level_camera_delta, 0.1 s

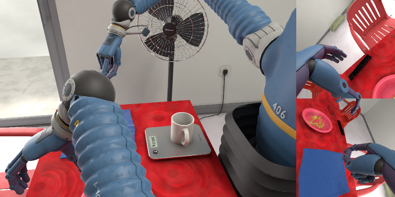R -129 409 801, -1 100 1, -53 0 -85, 0, tips 35 90 107, 30 118 142, 6 31 68, -9 29 62. L -201 428 361, 0 100 0, 99 0 12, 116, tips 15 27 139, 23 -111 142, 6 -111 142, -10 -112 137. Camera 627, 0 53 85, 100 1 0

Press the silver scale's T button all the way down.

R531522458499481499500t500500501i500500500m500500501r500500500 L500500500500500500500
